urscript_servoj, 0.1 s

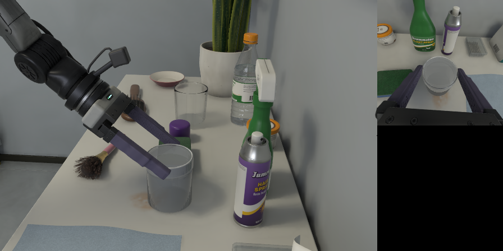R joints 18 -25 78 99 -124 30 -30, 360 -218 87, 51 -59 -62, -76 -65 0, 75. Camera 61 -607 388, 59 67 -45, 75 -66 1
servoj([0.3076, -0.4407, 1.3575, 1.7225, -2.1725, 0.5235, -0.5322])
rq_move(15)

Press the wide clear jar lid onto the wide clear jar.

servoj([0.3108, -0.4220, 1.3765, 1.7111, -2.1770, 0.5066, -0.5207])
rq_move(46)
